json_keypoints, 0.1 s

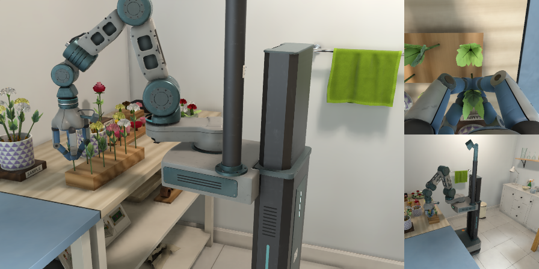R 464 205 899, 0 0 -100, 68 73 0, 0, tips 0 -7 156, 9 0 153, 0 10 156, -8 0 153. Base. Camera -454 1178 1385, 41 -86 -31, -90 -43 1
{"arm": {"points": [464.1, 205.5, 1018.9, 456.9, 198.1, 898.9, 470.5, 212.8, 898.9], "thumb": [0.0, -6.6, 155.8], "index": [8.9, 0.0, 153.3], "middle": [0.0, 9.9, 156.4], "ring": [-8.1, 0.0, 153.0]}, "base": [0.0, 0.0, 0.000]}

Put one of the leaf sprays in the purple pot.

{"arm": {"points": [463.7, 205.6, 1046.3, 457.3, 198.4, 926.3, 470.9, 213.1, 926.3], "thumb": [0.0, 7.9, 146.6], "index": [-6.6, 0.0, 143.1], "middle": [0.0, -15.0, 139.4], "ring": [6.2, 0.0, 143.7]}}
